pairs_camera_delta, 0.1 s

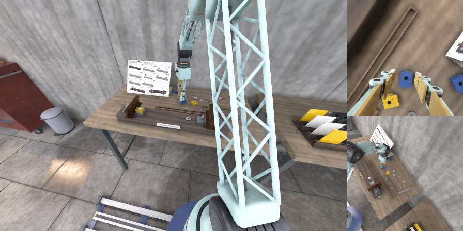R 62 -165 956, -1 76 66, -27 -63 72, 56. Base. Head -20 42. Camera 597, 0 -75 -67

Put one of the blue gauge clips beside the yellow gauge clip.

position x=+15 y=-2 z=+11 rotation rx=+0.5 ry=-0.5 rz=-1.7 | base forward=+0 left=+0 turn_left=+0.0
